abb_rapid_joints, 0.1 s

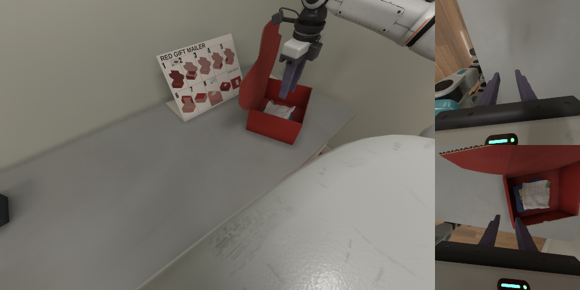R joints 116 82 -107 92 90 -98 1, 411 -534 252, 3 -7 -100, 14 -99 7, 38. L joints 110 88 -116 130 94 -78 -46, 319 321 163, 1 -18 -98, 100 6 0, 40. Torso joints 397. Base. Head -36 50. Camera 132 -45 582, 52 -38 -76, -59 -81 0
T_ROB_R: MoveAbsJ [116.0,81.9,-107.0,91.6,89.7,-97.8,0.8], vmax, fine, tool0;
T_ROB_R: g_MoveTo 37.9;
T_ROB_L: MoveAbsJ [110.2,88.2,-115.7,129.8,94.2,-78.1,-46.2], vmax, fine, tool0;
T_ROB_L: g_MoveTo 39.7;
Set_torso [396.8];
Set_base [0.0,0.0,0.0];
Set_head [-35.9,49.9];

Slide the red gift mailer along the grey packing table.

T_ROB_R: MoveAbsJ [112.5,83.0,-108.0,88.9,90.5,-93.3,-11.1], vmax, fine, tool0;
Set_base [-0.1,0.0,0.0];
